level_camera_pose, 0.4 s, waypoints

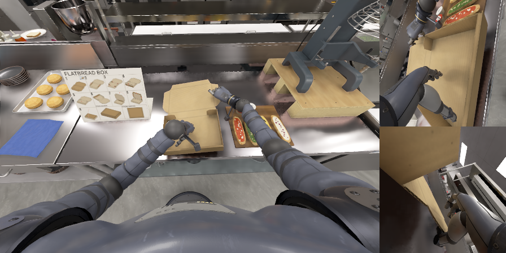R 164 604 639, -16 64 75, -81 -52 27, 31, tips 16 15 107, 16 78 107, 6 44 74, -10 41 66, -22 39 60. L -28 599 322, -25 97 3, -60 -13 -79, 96, tips 15 12 123, 21 -106 124, 4 -106 126, -13 -107 121, -28 -103 103. Base. Head -4 57. Camera 676, 0 84 54, 100 0 0
R541651410484564575419448527031t500500500i500500500m500500500r500500500l500500500 L493650330475597503440487421096t500500500i500500500m500500500r500500500l500500500 B500500500 E500500

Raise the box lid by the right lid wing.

R541651410485564575419449527030t499500499m500501500l501500500 L502655340470589535418495443096t500501500l500498499
